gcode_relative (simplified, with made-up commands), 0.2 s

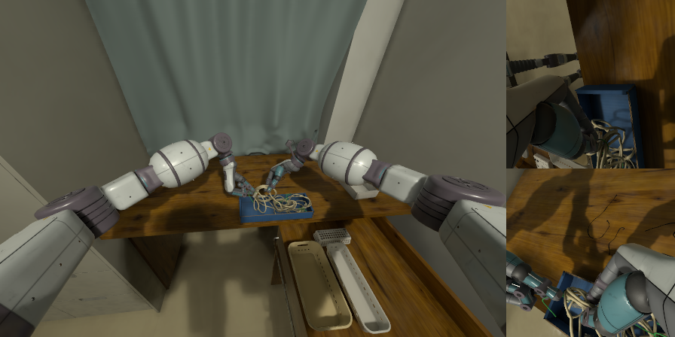R 758 -69 217, -68 52 -52, 72 37 -58, 0, tips 22 46 154, 27 64 155, 9 56 79. L 740 12 221, 9 -81 -59, 69 -37 62, 0, tips 19 -52 154, 25 -65 155, 8 -56 79. Base. Head 0 36. Camera 173 0 751, 81 0 -58, 0 -100 0

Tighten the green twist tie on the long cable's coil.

T2 G91 G1 X0.6 Y0.0 Z1.2 A-0.4 B10.9 C7.8 S0.0
